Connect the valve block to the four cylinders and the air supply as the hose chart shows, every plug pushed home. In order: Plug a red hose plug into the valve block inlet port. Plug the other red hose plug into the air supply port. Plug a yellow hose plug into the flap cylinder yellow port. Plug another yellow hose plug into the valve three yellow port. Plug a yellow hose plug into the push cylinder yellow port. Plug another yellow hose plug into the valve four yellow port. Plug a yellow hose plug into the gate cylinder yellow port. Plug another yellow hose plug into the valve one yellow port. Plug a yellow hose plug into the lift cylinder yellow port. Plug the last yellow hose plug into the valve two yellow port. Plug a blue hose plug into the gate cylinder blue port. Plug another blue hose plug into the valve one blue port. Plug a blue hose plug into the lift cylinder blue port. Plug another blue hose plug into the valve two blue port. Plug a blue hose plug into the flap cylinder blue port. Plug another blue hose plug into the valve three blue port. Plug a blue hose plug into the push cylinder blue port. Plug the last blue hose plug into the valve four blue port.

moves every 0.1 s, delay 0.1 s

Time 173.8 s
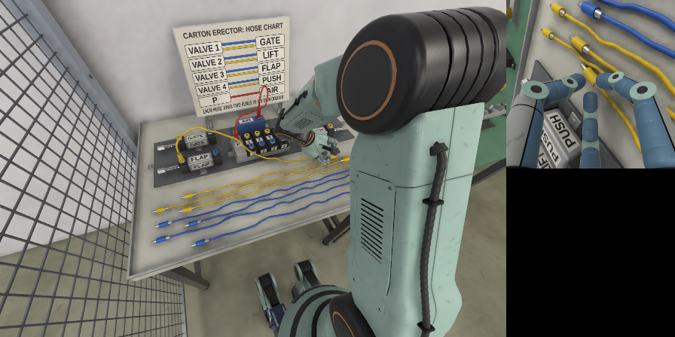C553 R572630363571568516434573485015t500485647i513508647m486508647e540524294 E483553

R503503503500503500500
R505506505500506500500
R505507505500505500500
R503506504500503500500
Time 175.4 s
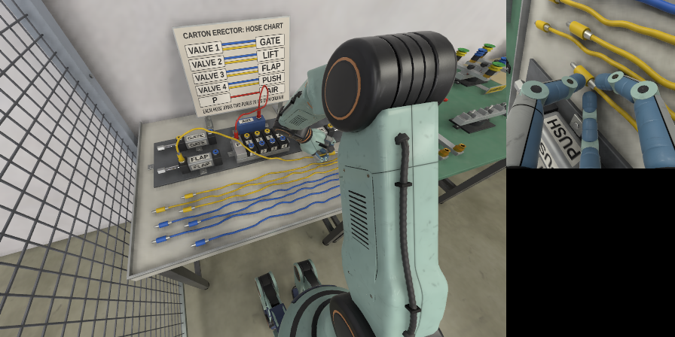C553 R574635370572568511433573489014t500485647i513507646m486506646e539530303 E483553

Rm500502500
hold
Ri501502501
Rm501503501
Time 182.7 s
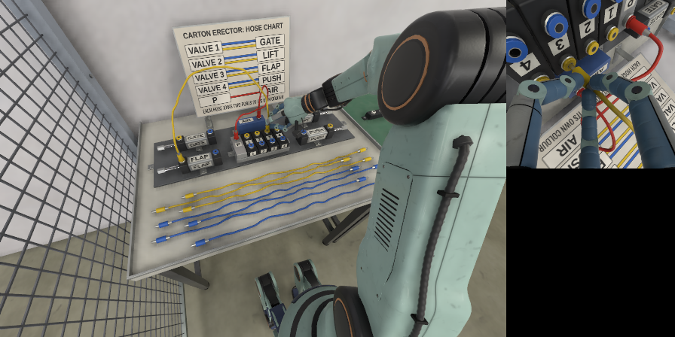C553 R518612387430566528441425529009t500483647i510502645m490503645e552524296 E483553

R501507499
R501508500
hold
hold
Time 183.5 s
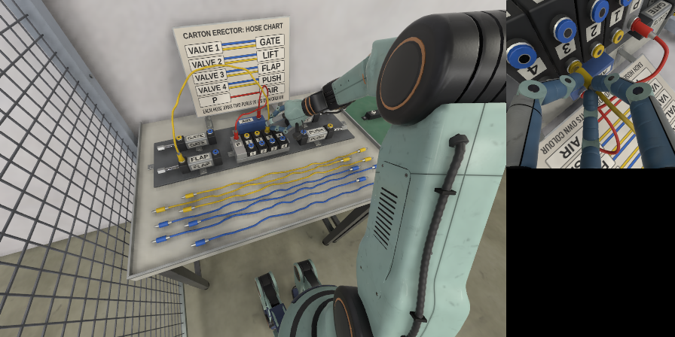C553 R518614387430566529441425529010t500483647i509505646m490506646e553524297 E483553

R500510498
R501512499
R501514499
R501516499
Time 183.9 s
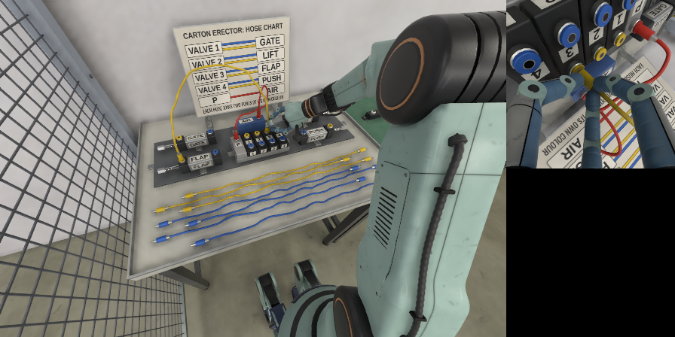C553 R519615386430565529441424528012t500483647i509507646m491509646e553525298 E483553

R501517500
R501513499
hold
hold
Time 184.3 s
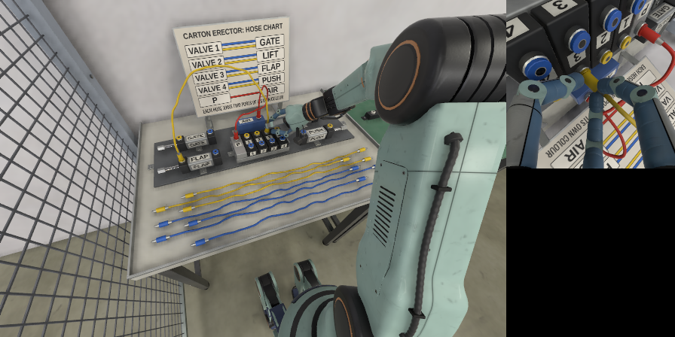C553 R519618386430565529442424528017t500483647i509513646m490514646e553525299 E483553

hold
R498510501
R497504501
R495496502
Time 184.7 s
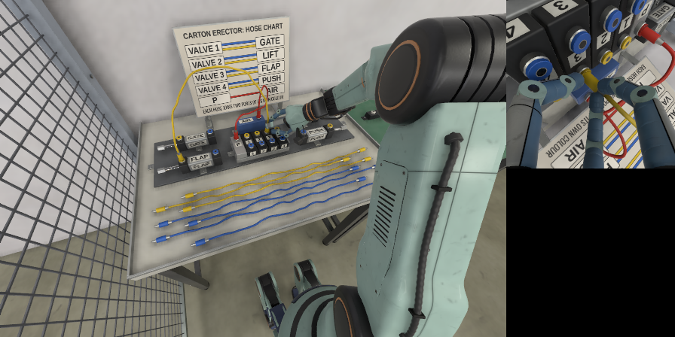C553 R519618386429565529442424528018t500483647i509513646m491514646e553525299 E483553

R494490502
R496488501m511493494
R498490500i491500497m510499496
Ri492503497m509504497
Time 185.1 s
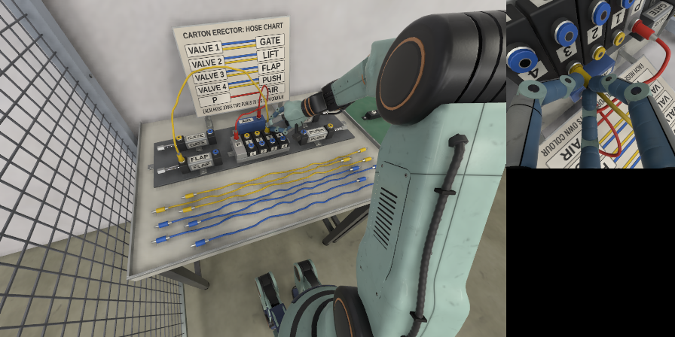C553 R518614386430566528441425529007t500483647i508502644m491502645e552524297 E483553

Ri491502496m510504496
hold
Rt500502500i508506502m494505502
R502497499i509507503m493506503
R505495498i510507503m492507503
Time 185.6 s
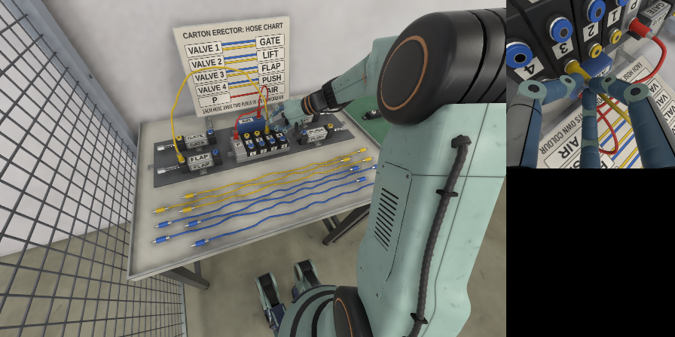C553 R518613386430566528440425529006t500483647i507503644m492503644e552524296 E483553

R509494496i504502501m496504501
R514491494i500499500m500501500
R522484492m502499500
R527477489
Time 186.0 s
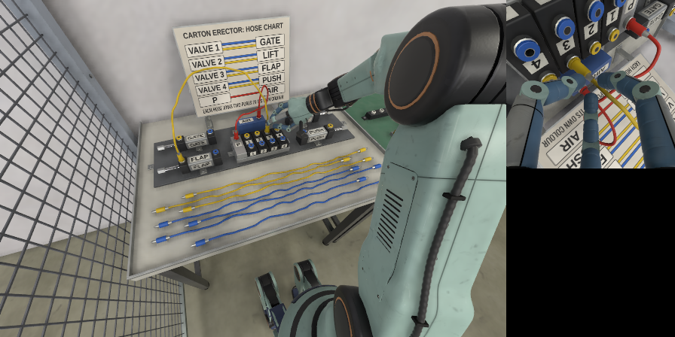C553 R522610385430566528441425529018t500485647i515509647m485509647e553522294 E483553

R532469487i499500500
R535462486500500499500
R535459488500500495500
R533461492501499491500
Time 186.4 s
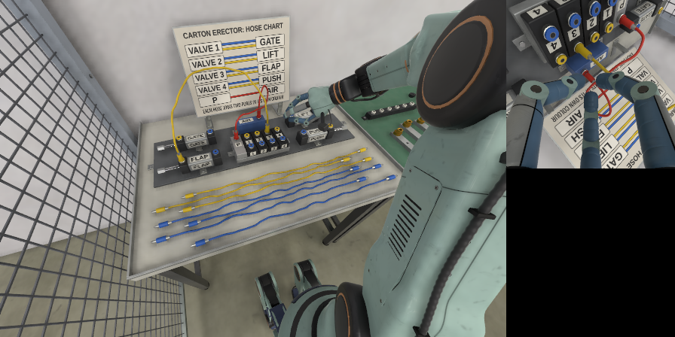C553 R535597379431566529440425529015t500484647i514508647m487508647e556517286 E483553

R530467498502498485500
R528472503503498479500
R526475505504499475500
R527479506505499473500
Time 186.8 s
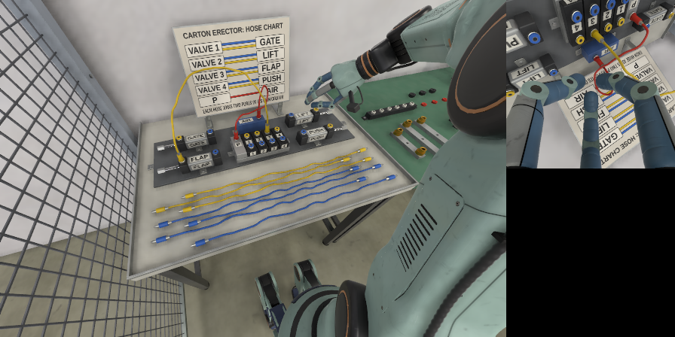C553 R549582378446578530425439525015t500485647i514508647m487508647e555514279 E483553

R530484507504500472500
R532490506502501472500
R534500503500502472500
R534511500498501472500
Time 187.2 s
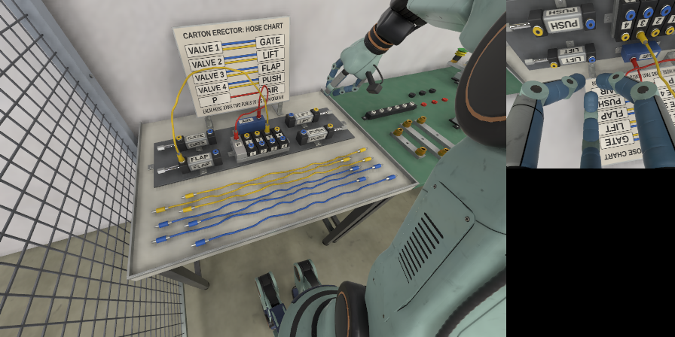C553 R563576380480592534407471522015t500485647i513508647m487508647e553512275 E483553

R533522497496500472500
R530530496494498472500
R526534494493495473500
R524537493492493473500
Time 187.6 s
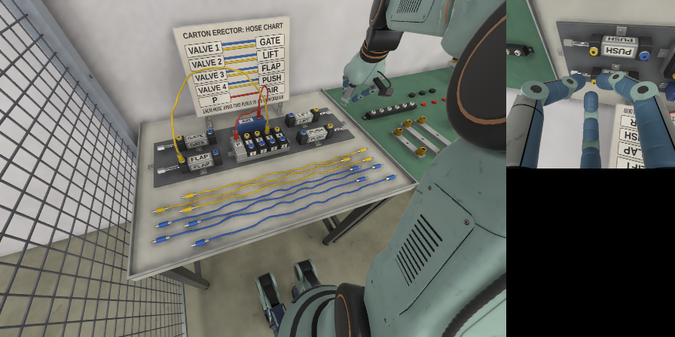C553 R579584379518594529403512522015t500485647i513508647m487508647e552513276 E483553

R523539492492491474500
R521541492492489475500
R521541492491487477500
R521542492490485479500
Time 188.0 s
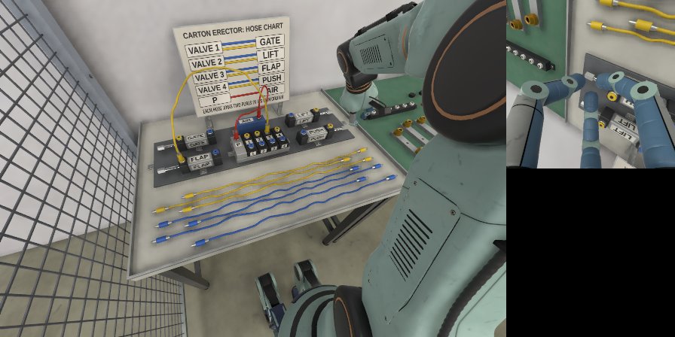C553 R590600375549584523413549506015t500485647i513508647m487508647e551515280 E483553

R521542492491485481500
R520542493492486484500
R517539496494490489500
R513535499497494494500
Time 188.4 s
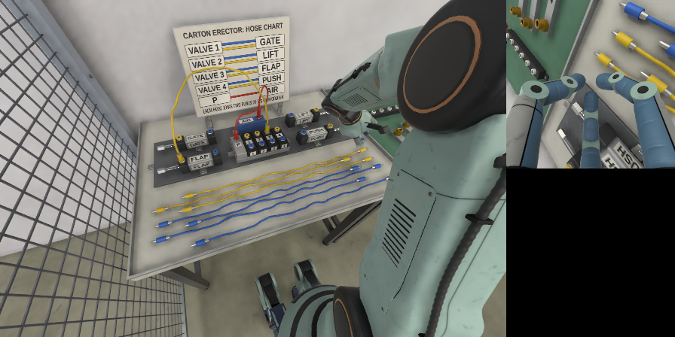C553 R600617372566571525431570481015t500485647i513508647m487508647e551519288 E483553

R509528501499497497500
R506520502
R503510501
hold
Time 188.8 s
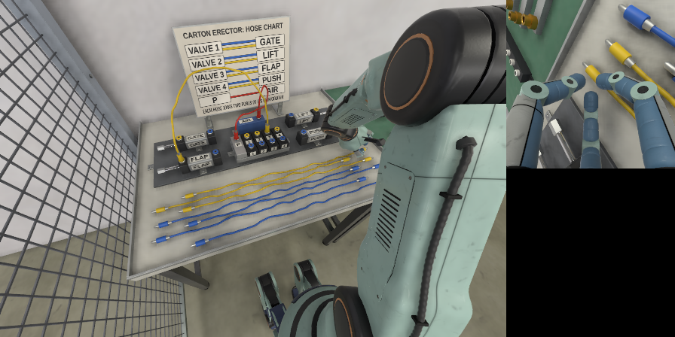C553 R605629372568568526436573476015t500485647i513508647m487508647e552523296 E483553

hold
hold
R503503502500499500500
R506506504
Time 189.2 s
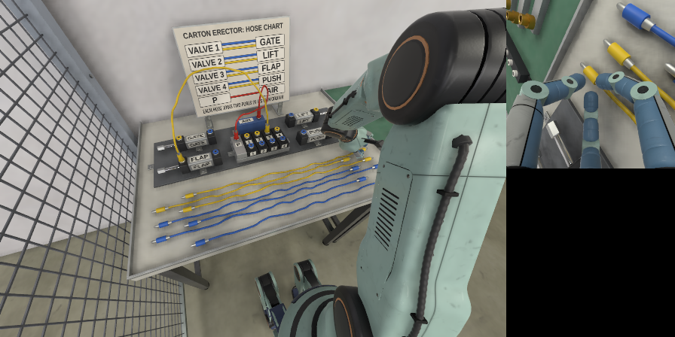C553 R605630372568568526436573476015t500485647i513508647m487508647e553524296 E483553

R506508504
R504508502
R502507501
R501507500
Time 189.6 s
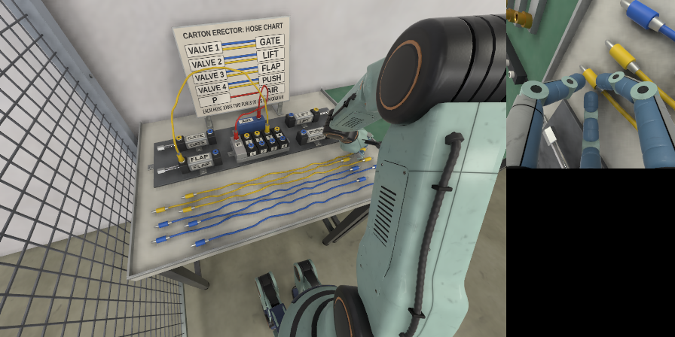C553 R608633373568568527437573475015t500485647i513508647m487508647e554526299 E483553

R500506500
R500505500
R500503500
hold
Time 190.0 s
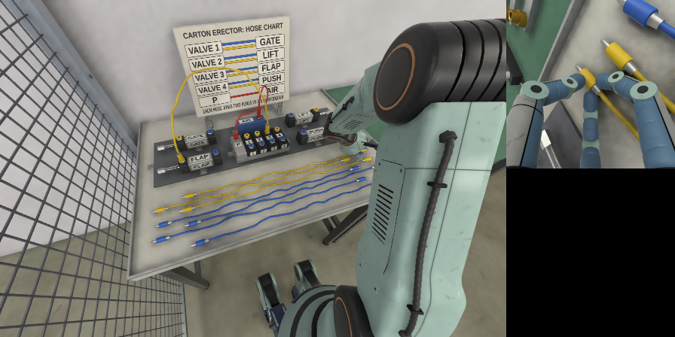C553 R608635373568568527437573475014t500485647i513507646m487507647e554527300 E483553

Rm499501500
hold
Rt500498500i490496498m509496498
Ri484493493m516492492
Ri487494493m514493492
Ri489497494m513496493
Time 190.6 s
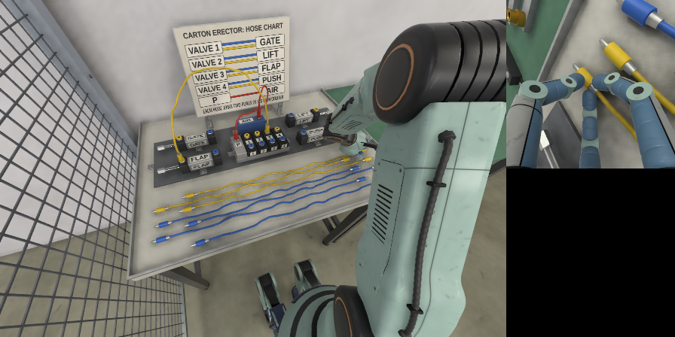C553 R608636373568568527437573475010t500483647i510504646m490504646e554527300 E483553

Ri489500495m512499494
Rm512500495
hold
hold
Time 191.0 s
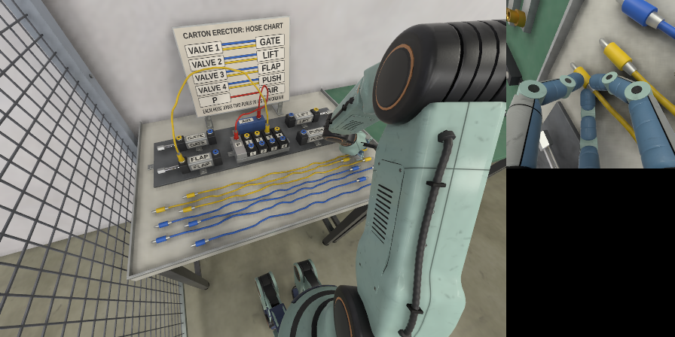C553 R608636373568568527437573475009t500483647i510502645m490502645e554527300 E483553

hold
hold
R500495500
R500490500
R499483500501502501500
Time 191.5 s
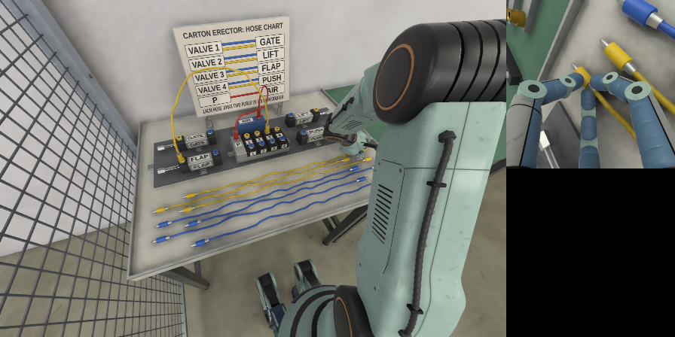C553 R608635373568568527437573475009t500483647i510502645m490502645e554527300 E483553

R498478501502505503500
R497475503505510506500
R497474505507515508500
R497474505508518511500
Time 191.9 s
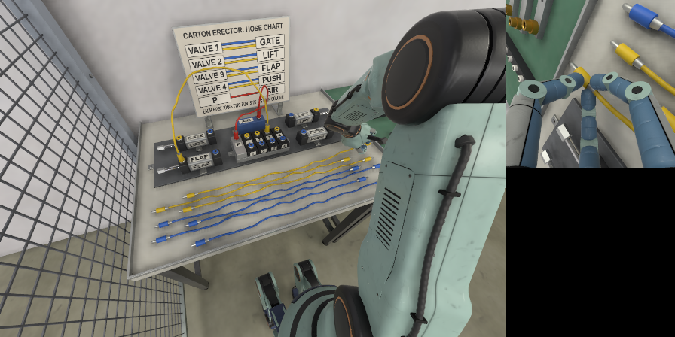C553 R607626374567570524432571483009t500483647i510502645m490503645e553523295 E483553

R496474505508519515500
R496473505508519518500
R496475505507518519500
R496475505507517520500
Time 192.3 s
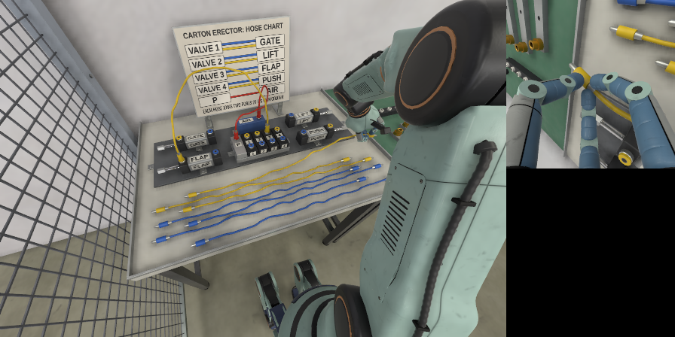C553 R605615376556581516417555513009t500483647i510502645m490503645e554521292 E483553

R496476505507515522500
R496479506507513523500
R494482508507511524500
R490488510506508525500
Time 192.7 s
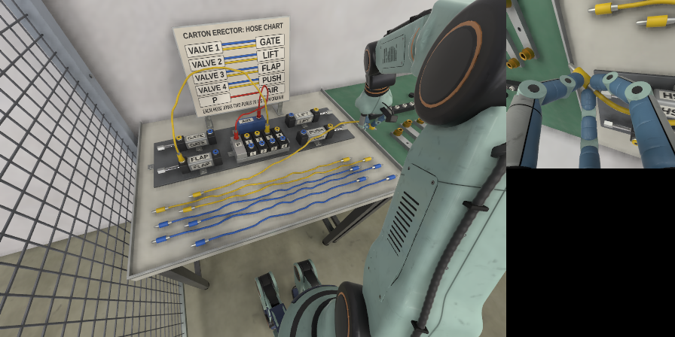C553 R602605378532594515410525537009t500483647i510502645m490503645e558520290 E483553

R487493512506506526500
R486497514507505527500
R486499514508504527500
R486499514508503527500
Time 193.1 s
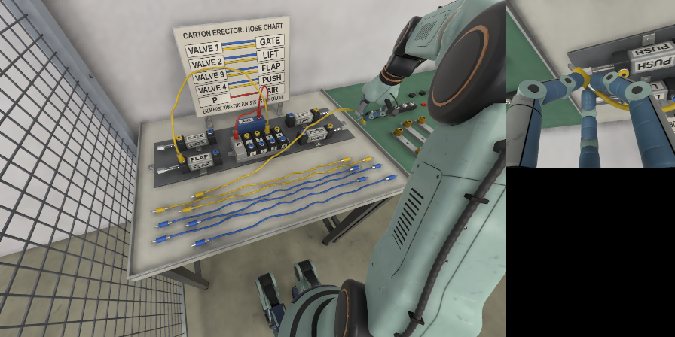C553 R595601383497597522413486547009t500483647i510502645m490503645e563521291 E483553

R486500513508502526500
R486501513508502526500
R487503512508502524500
R488508511507502519500
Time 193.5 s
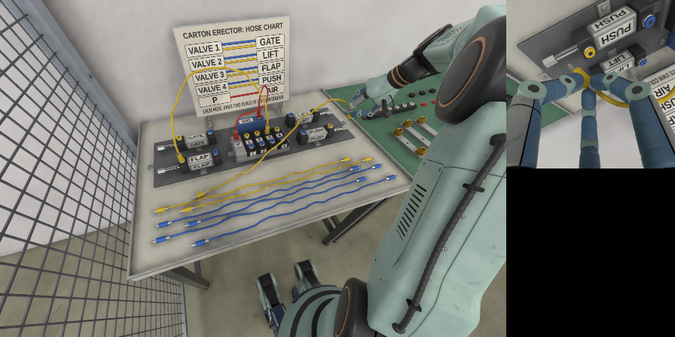C553 R588600390462586534427450547009t500483647i510502645m490503645e570525295 E483553

R490513509505502513500
R491515506502501508500
R494514504
R497509502
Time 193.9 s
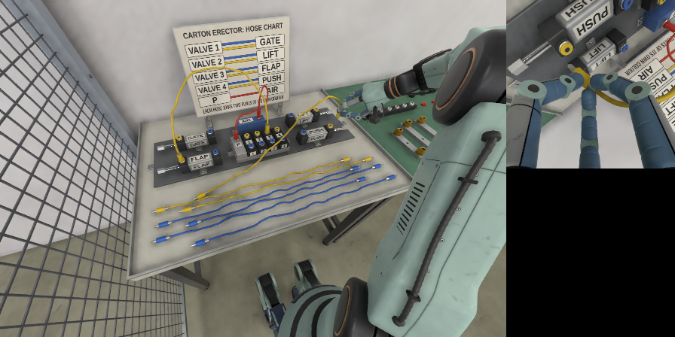C553 R583604394446574541441432544009t500483647i510502645m490503645e573528299 E483553

hold
hold
R500501500
R500503500501501503500
R500505499501502505500
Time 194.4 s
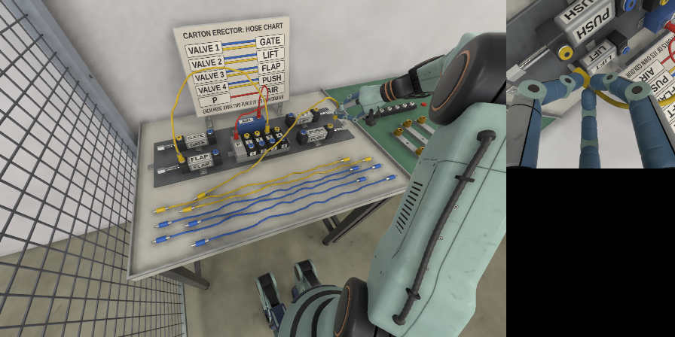C553 R582606395446573541441432544009t500483647i510502645m490503645e574529300 E483553

R500506499501503506500
R499506499501503506500
R500506499501502506500
R500506500501501504500
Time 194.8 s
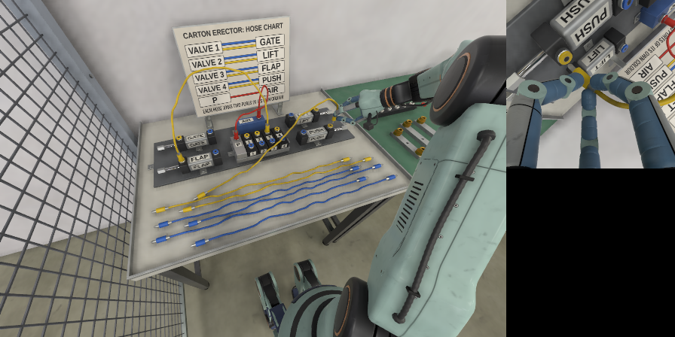C553 R582609395442568545449427545009t500483647i510502645m490503645e575530300 E483553

R500506500501501503500
R500506500
R500505500
R500505499
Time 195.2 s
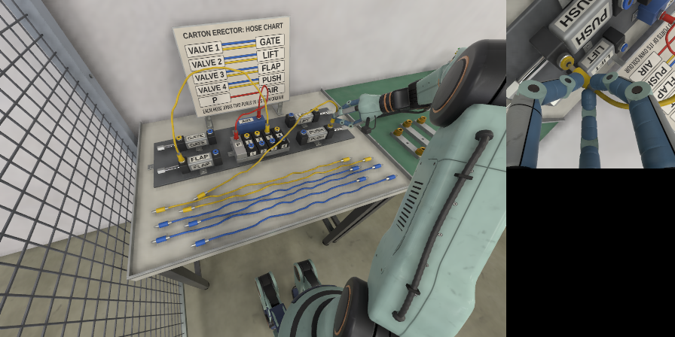C553 R582611395439564546453424545009t500483647i510502645m490503645e576531301 E483553

R500505499
R501506499
R501506500
R501507500
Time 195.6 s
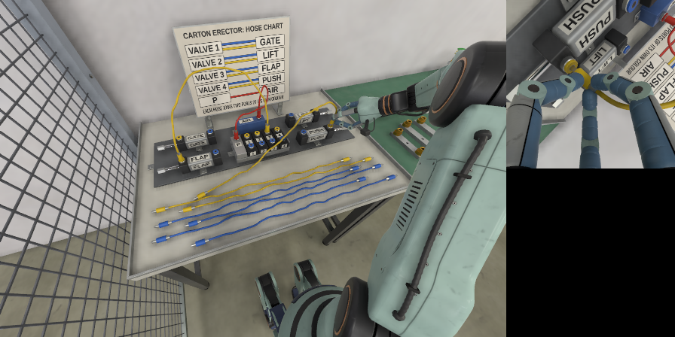C553 R582613394439564546453424544010t500483647i510503646m491505646e577532302 E483553

R501507500
hold
hold
R500507501
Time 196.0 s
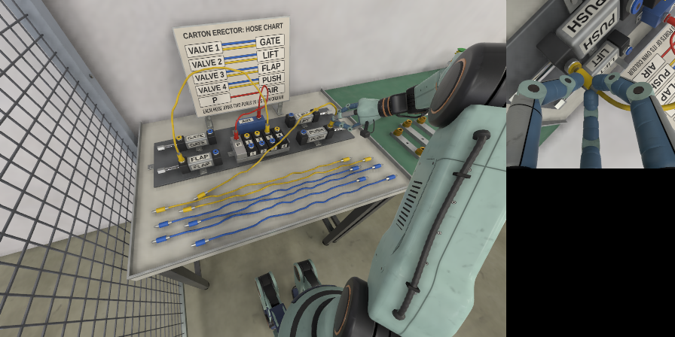C553 R582614394439564546453423544010t500483647i510505646m491506646e577532302 E483553

R501511501
R501513500
R502514500i488494494m511493494
R502516500i488493494
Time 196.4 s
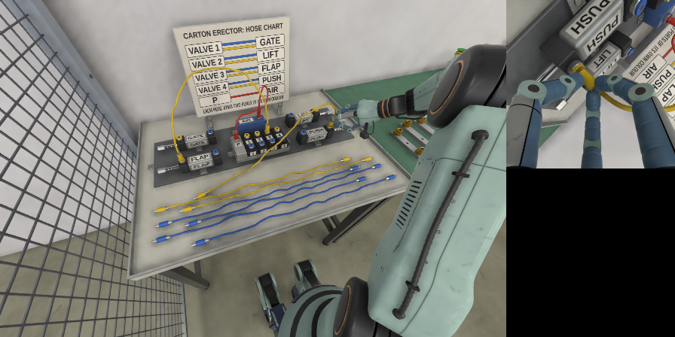C553 R583616394439564547453423544014t500483647i511509646m491510646e578533303 E483553

R501516500
R501514500
hold
Ri489490495
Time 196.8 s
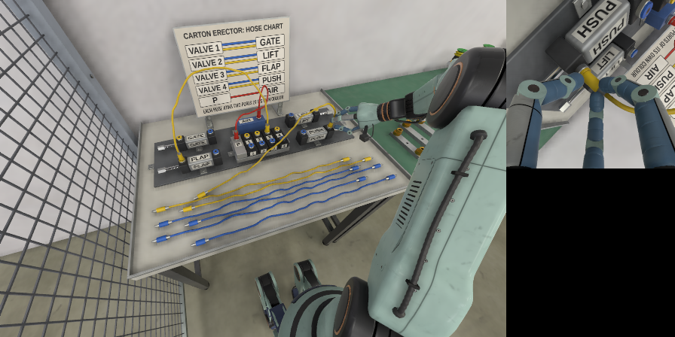C553 R584618394439563547454423543019t500483647i511514647m492514647e579534304 E483553

hold
R499510501
R497504502
R496497504
R496491504
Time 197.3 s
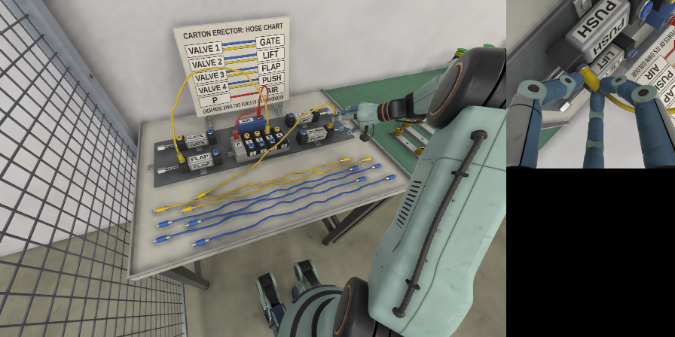C553 R583617394439563547454423543018t500482647i511513647m491513647e578534303 E483553

R496488503i489495495m511493494
R498490502i490499496m510499495
Ri492500497m508503497
Ri492499497
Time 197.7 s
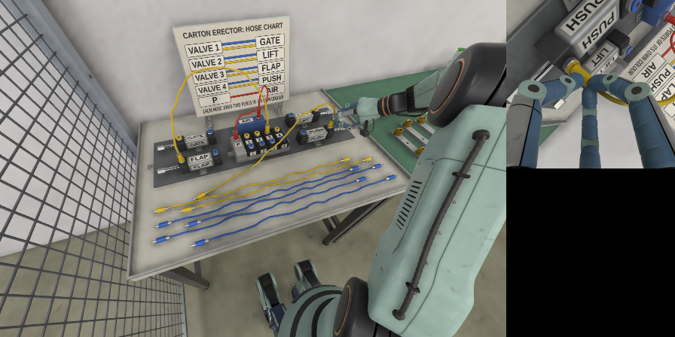C553 R582614395439564546453424545007t500483647i509503646m493502644e577532302 E483553

Ri492498496m508502497
Rt500502500i505506501m492505502
R501498499i506507501m491506503
R504497497i506508501m490507503
R508495494i504505501m496503501
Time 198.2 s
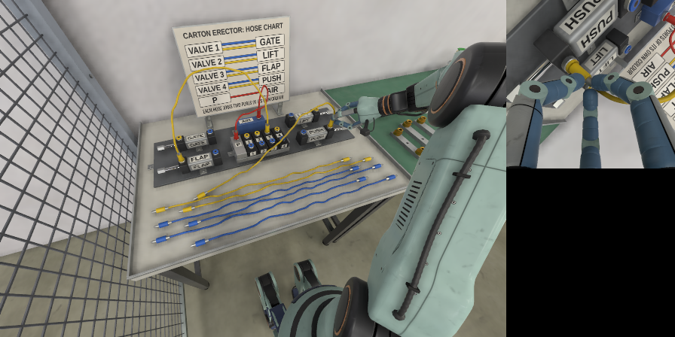C553 R582613395439564546453424544011t500484647i512505646m489506646e577532302 E483553

R511492491i501500500m500500501
R516486487i499498500m502499500
R521480484
R526472481
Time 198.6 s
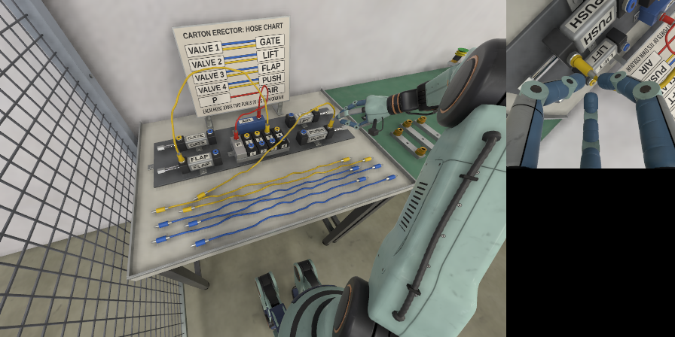C553 R587609391439564546453424544017t500484647i515509646m486509647e578530299 E483553

R528466477499500500500
R522463475497501501500
R514465473495502502500
R496471470490504504500
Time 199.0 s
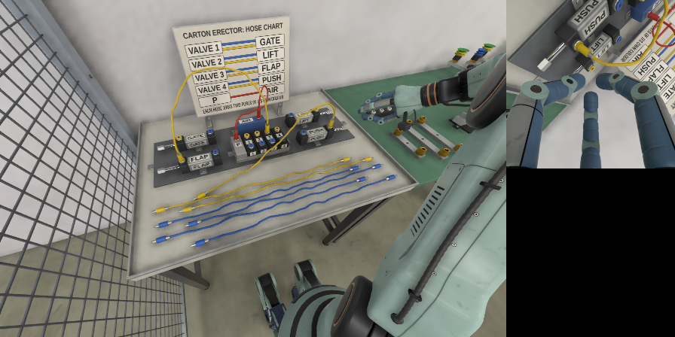C553 R598595381439565546454424546015t500484647i514508646m487508647e580525292 E483553

R478478467484507506500
R464484465480509508500
R456489463478509509500
R453491463477510509500
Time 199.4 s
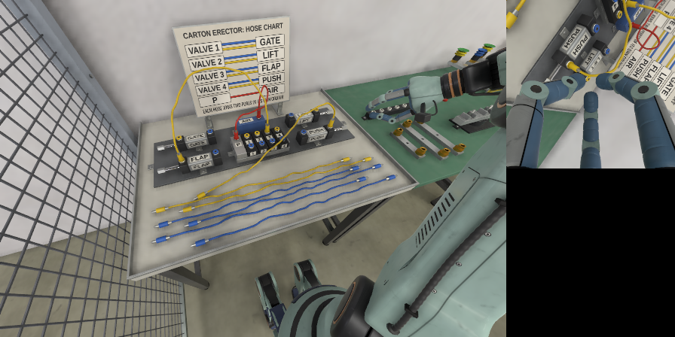C553 R591585367438569538465433565015t500484647i514508646m487508647e571518283 E483553

R452493465477510508500
R450495466476510508500
R448498468476511507500
R447502471476511506500
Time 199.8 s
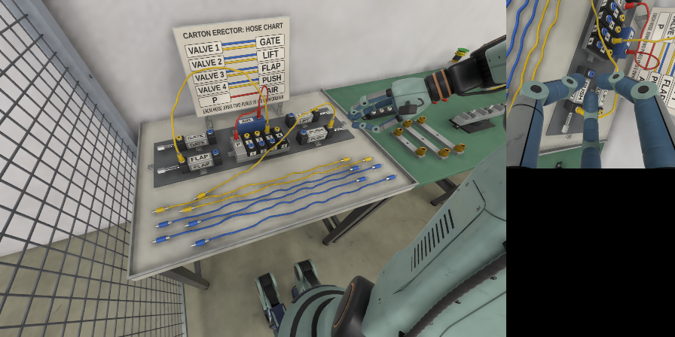C553 R570582351435572524485456589015t500484647i514508646m487508647e558511271 E483553

R446505474476511505500
R445509477476511504500
R444513481476511503500
R444517484476511502500
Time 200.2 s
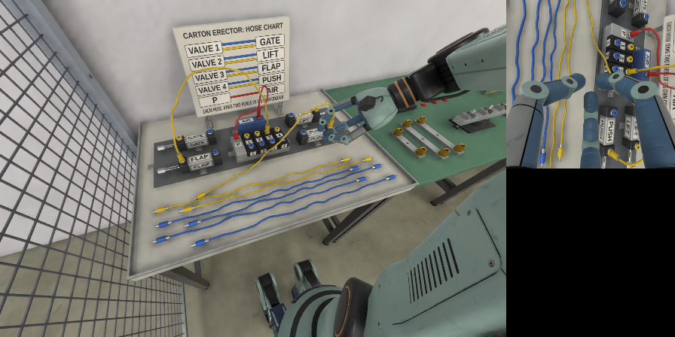C553 R547584339433573510504489599015t500484647i514508646m487508647e549508260 E483553

R443520487476511501500
R444522490476512500500
R444525493476512499500
R445526495477512499500
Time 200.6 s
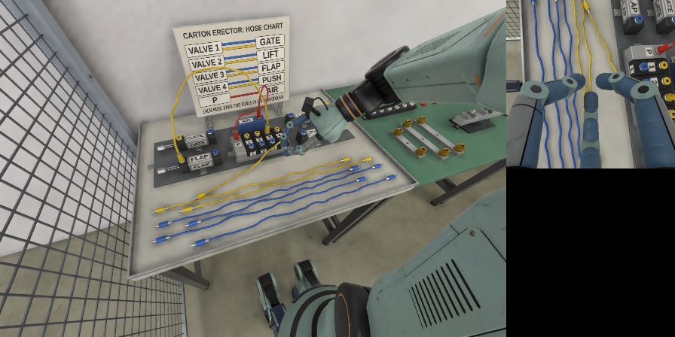C553 R523592333433574495521525595015t500484647i514508646m487508647e548508258 E483553

R445527496477512498500
R444529496476512496500
R444530498477512495500
R445529498478512495500
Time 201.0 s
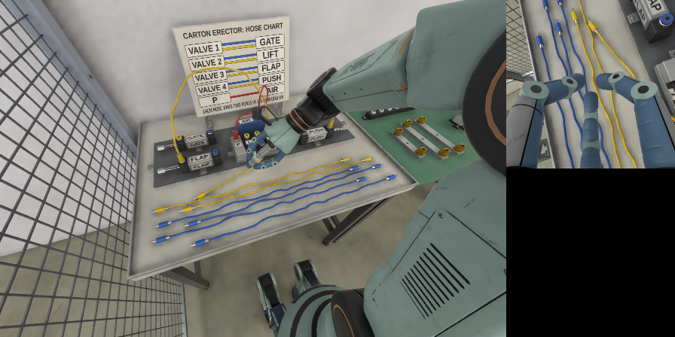C553 R499604330435573480538554575015t500484647i514508646m487508647e547511269 E483553

R445530498477512495500
R450530498479510495500
R455531497483509495500
R466530496489507497500
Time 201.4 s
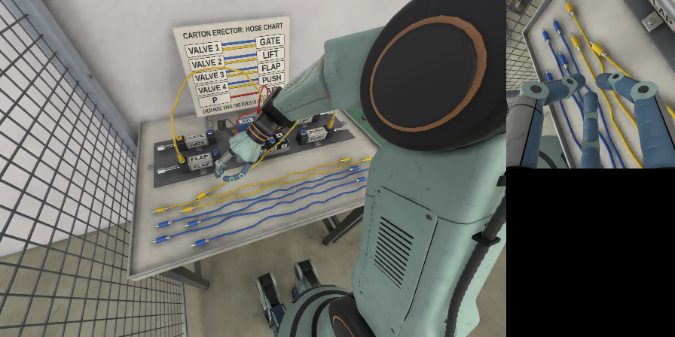C553 R477616329437570467554570547015t500484647i514508646m487508647e539518285 E483553

R476529495493504499500
R486523495497502500500
R492517496
R497509498
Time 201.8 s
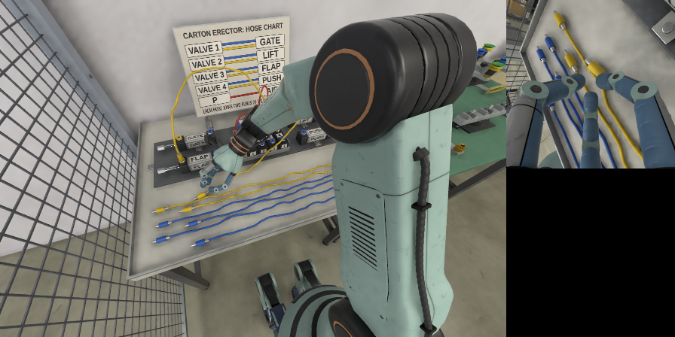C553 R466628327437568462559573535015t500484647i514508646m487508647e532525293 E483553

R499503500
R500501500
hold
hold
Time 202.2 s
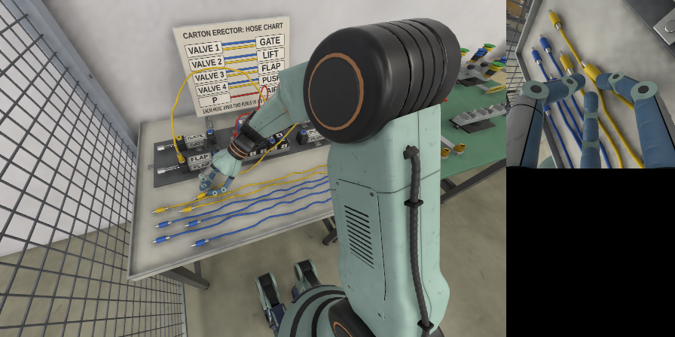C553 R465630326437568463559573535015t500484647i514508646m487508647e531526294 E483553

R497502499500497500500
R493505498500495500500
R494506498500496500500
R497506499500498500500
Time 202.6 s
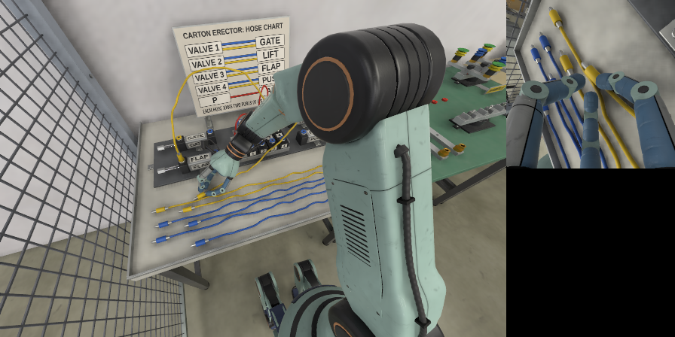C553 R463632325439568460557573537015t500484647i514508646m487508647e530527295 E483553

R498505501
R497504503
R496502504
R496501505
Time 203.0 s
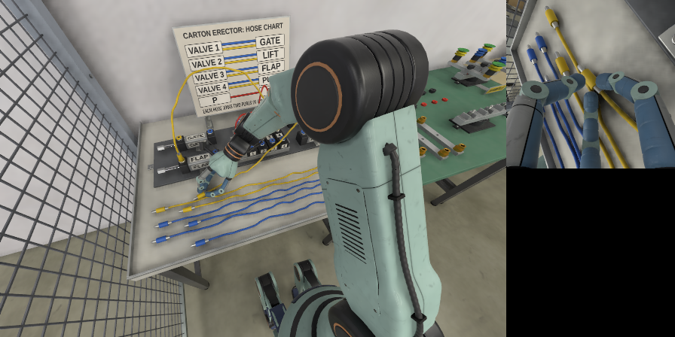C553 R462634326439568459557573538015t500484647i514508646m487508647e529529297 E483553

R496501506
R496501506
R498502504
R499503501
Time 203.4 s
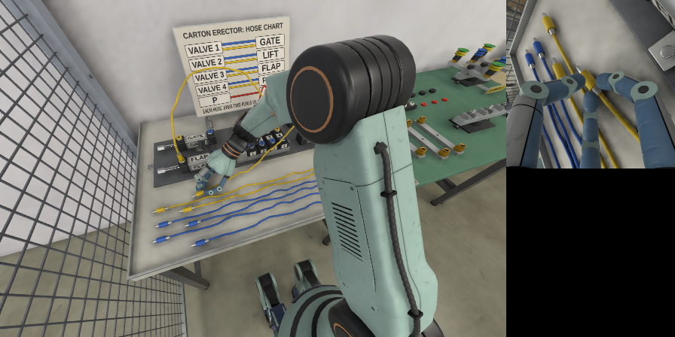C553 R461634328439568459557573538015t500484647i514508646m487508647e528530298 E483553

R500504499
R499504497
hold
R500501499
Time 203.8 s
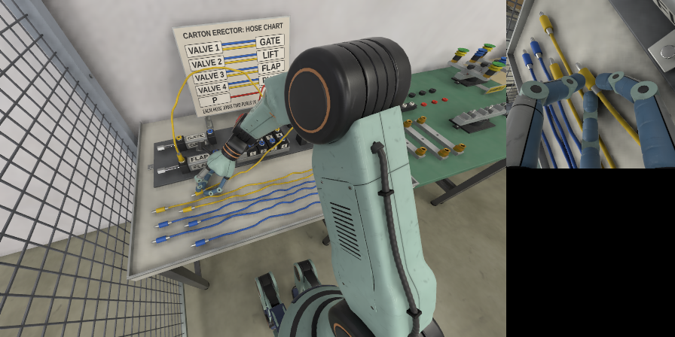C553 R460635328439568459557573538014t500484647i514507646m487507646e527531299 E483553

Rm499501500
hold
Rt500498500i490495498m509495498
Ri485493493m515492492
Ri486493493m517491490
